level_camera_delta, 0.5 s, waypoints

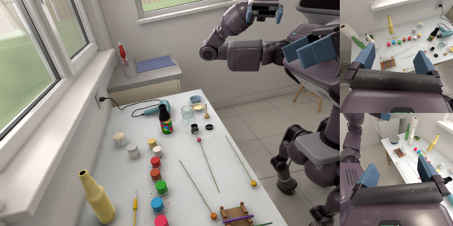R 331 139 812, -33 28 -90, -94 -18 29, 94. L 243 157 413, -92 37 12, 22 23 95, 94. Camera 648, -9 52 85, 99 17 0

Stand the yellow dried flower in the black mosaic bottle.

R500500500 L501537575546528471500
